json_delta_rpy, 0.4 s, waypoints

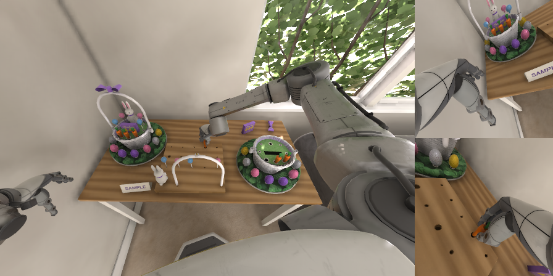R 635 -166 86, 0 0 -100, 99 17 0, 15, tips 16 34 134, 26 65 136, 7 66 135, -11 44 63. L 465 442 184, 0 0 -100, -100 0 0, 104, tips 9 10 133, 25 -112 135, 6 -113 135, -11 -113 131. Base. Head -17 49. Camera 130 -22 719, 63 -19 -75, -29 -96 0

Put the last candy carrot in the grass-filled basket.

{"right": {"position": {"x": -47.2, "y": -49.5, "z": 55.4}, "rotation": {"roll": 0.0, "pitch": 0.1, "yaw": 0.0}, "grip": 0.00, "thumb": {"thumb_x": 0.0, "thumb_y": 7.0, "thumb_z": -2.0}, "index": {"index_x": -0.9, "index_y": -4.5, "index_z": -1.3}, "middle": {"middle_x": -0.4, "middle_y": -2.9, "middle_z": -1.4}, "ring": {"ring_x": 0.0, "ring_y": 0.9, "ring_z": -1.8}}, "left": {"position": {"x": -0.2, "y": 0.1, "z": 0.2}}, "head": {"pan": 0.2, "tilt": 0.0}}
